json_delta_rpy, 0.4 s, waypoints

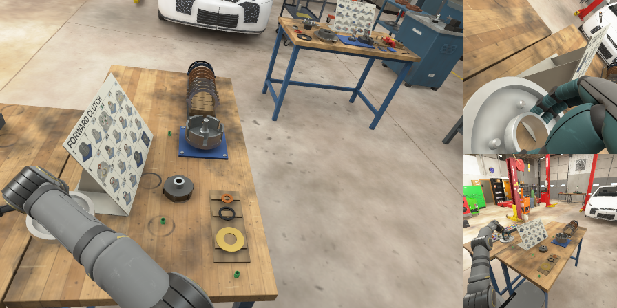R 494 -445 1061, 0 0 -100, 10 -100 0, 40, tips 13 12 105, 20 64 106, 5 65 105. Base. Camera 249 23 1660, -19 -75 -63, -98 10 17

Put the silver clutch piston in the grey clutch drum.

{"arm": {"position": {"x": 1.5, "y": 0.8, "z": 0.6}, "grip": 0.32, "thumb": {"thumb_x": 2.0, "thumb_y": 30.5, "thumb_z": -8.3}, "index": {"index_x": -2.0, "index_y": -16.7, "index_z": -3.6}, "middle": {"middle_x": -0.3, "middle_y": -15.0, "middle_z": -4.4}}, "base": {"forward": -8.9, "left": -1.0, "turn_left": 0.0}}
